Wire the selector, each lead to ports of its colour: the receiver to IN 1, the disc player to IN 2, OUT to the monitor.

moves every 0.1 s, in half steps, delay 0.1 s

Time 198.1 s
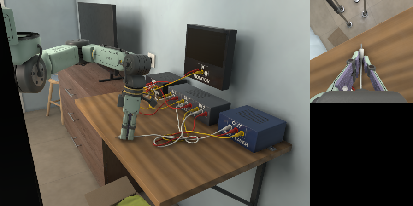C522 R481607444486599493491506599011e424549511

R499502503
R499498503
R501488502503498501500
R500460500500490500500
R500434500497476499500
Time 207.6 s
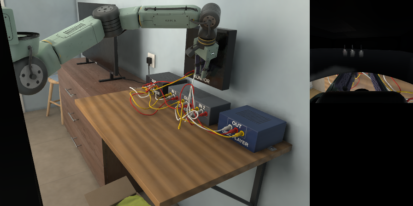C522 R551566499503591541550534421017e460517489

hold
hold
hold
hold
R496486493e497486495
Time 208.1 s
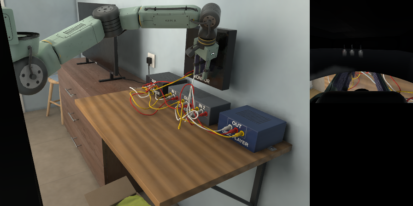C522 R551566499503591541550534421027e460517489

R489472483e493478495
R467460463498500501500e477472503
R443462450494500501500e460468514
R420470444489498501500e438470525
R405482450487496500500e429478532
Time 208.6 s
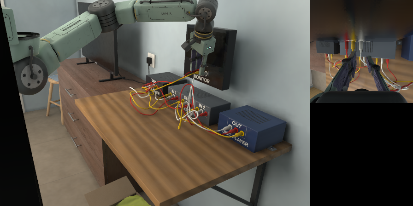C522 R545559493503592540550533420028e455511490

R397490456485496501500e422488536
R391492463483498502500e414492535
R390494469481498503500e411496532
R390492473481498503500
R388494474482498505500
